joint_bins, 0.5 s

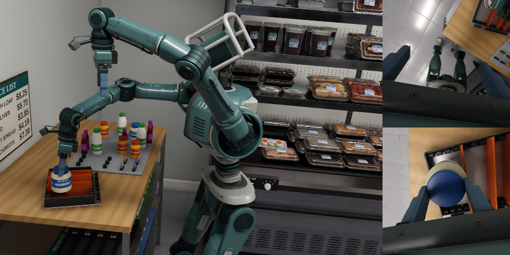R joints 94 11 -105 58 -87 73 -132, 619 -77 149, 19 -1 -98, -2 -100 0, 56. L joints 145 11 -127 55 -35 106 -146, 481 124 520, 0 0 -100, 0 -100 0, 110. Torso joints 472. Base. Camera 573 1338 850, -29 -89 -35, -96 28 7

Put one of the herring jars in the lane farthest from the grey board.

110 121 124 110 122 114 121 121 128 128 128 129 128 128 128 255 128 128 128 128
